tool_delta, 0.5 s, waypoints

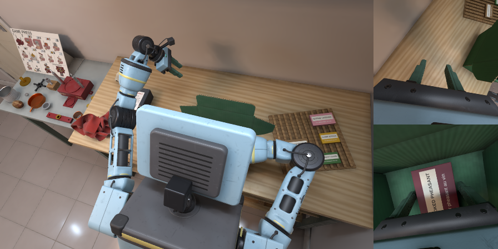R 13 1012 396, 10 93 34, 95 0 -30, 102. L -153 783 702, 55 83 2, 4 0 -100, 46. Base. Camera 1034, -13 87 47, 99 15 0

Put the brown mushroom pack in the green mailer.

R518500453 L500500500
